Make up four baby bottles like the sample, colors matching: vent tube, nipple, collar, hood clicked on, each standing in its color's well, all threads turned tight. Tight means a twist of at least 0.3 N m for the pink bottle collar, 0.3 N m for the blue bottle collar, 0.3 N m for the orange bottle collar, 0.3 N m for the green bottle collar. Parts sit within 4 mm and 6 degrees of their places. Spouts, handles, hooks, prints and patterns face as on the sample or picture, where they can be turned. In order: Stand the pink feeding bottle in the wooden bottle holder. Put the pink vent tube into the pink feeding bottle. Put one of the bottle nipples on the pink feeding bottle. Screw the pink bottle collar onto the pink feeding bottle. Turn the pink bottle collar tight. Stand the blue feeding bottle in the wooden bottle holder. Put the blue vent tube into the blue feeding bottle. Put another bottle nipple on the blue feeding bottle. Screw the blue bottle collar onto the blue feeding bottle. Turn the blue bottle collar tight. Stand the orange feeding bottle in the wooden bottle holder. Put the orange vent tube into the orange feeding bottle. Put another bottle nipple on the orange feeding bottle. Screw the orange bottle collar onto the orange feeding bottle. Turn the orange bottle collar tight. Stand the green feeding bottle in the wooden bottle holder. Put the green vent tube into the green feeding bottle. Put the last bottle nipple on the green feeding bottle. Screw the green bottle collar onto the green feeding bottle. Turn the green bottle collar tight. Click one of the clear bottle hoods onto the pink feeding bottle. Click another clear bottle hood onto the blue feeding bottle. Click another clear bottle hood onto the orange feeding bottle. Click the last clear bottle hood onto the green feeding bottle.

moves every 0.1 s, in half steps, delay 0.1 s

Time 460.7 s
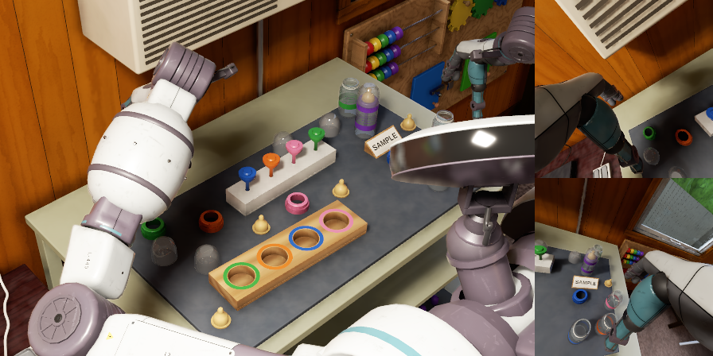C541 R608760623493600503476496597119t521486652i530630654m506630655e712698530 L451746562500600500567500426119t522514652i530370654m506370654e435738442

R471502526497504496500e474542540
R470502525497504496500e473538538
R468496523e471532537
R469496519499502496500
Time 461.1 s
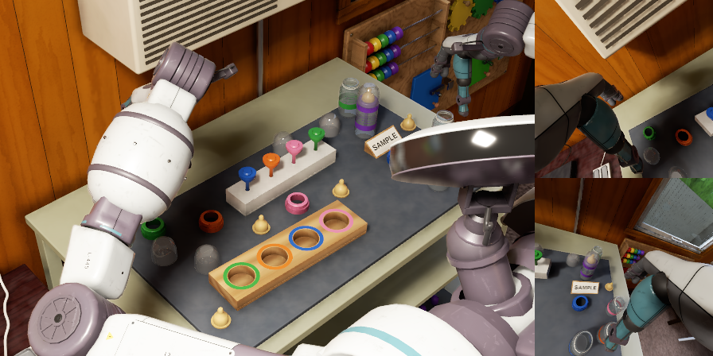C541 R602760628495600501479498598119t521486652i530630654m506630655e706705537 L451746562500600500567500426119t522514652i530370654m506370654e435738442

R469496517499502496500
R471492516499502496500
R474492514499502496500
R476490513499502496500
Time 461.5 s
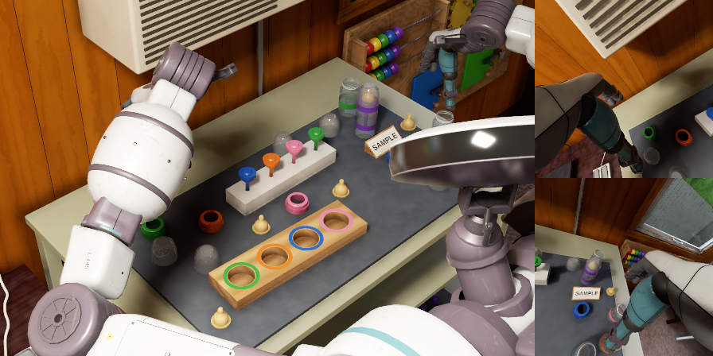C541 R596759631497600500480500598119t521486652i530630654m506630655e700709544 L451746562500600500567500426119t522514652i530370654m506370654e435738442

R478490511
R481492508502502498500
R487492507502500498500e486500513
R491494504500500498500e490498510
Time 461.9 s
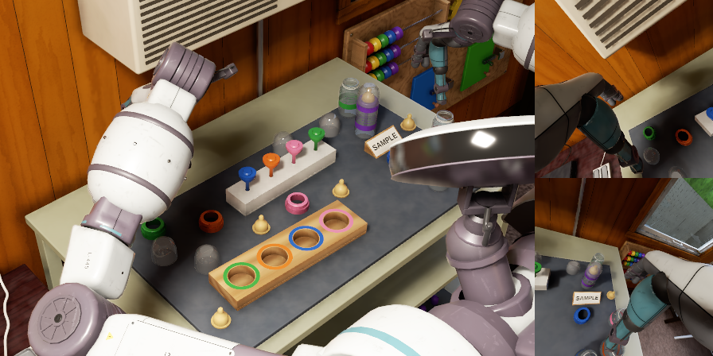C541 R592757633499600500481500598119t521486652i530630654m506630655e696711548 L451746562500600500567500426119t522514652i530370654m506370654e435738442

R495496503e493498508
R496502501e497502507
Re498498502
hold
